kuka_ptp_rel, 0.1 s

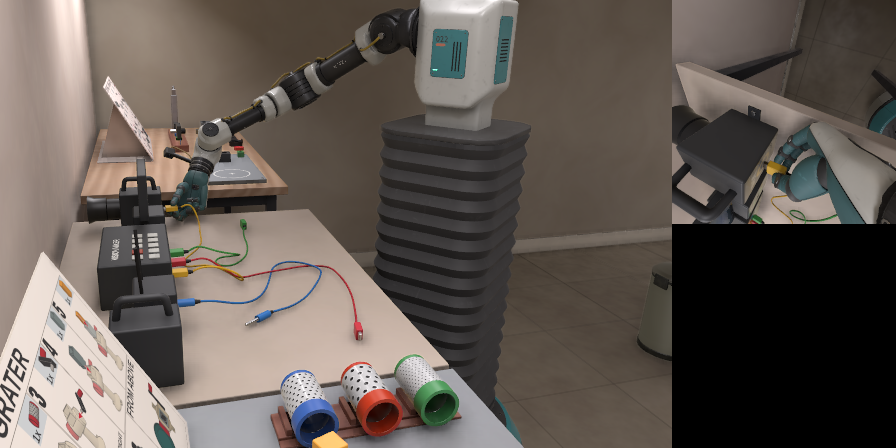R joints -11 60 71 114 -37 103, 425 -560 46, 91 41 -5, 0 -12 -99, 7, tips 15 34 125, 23 57 125, 7 55 125, -10 43 56, -22 42 51. Torso joints 417. Base. Camera 1450 553 503, -81 -50 -32, -53 84 4

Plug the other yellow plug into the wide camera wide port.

PTP_REL {A1 0.06, A2 -0.03, A3 -0.09, A4 0.00, A5 -0.06, A6 -0.05}
GRIP(0.0)
SET_thumb({thumb_x -0.3, thumb_y 2.0, thumb_z -1.0})
SET_index({index_x -0.9, index_y -1.0, index_z -0.1})
SET_base({forward -0.3, left 0.2, turn_left -0.04})
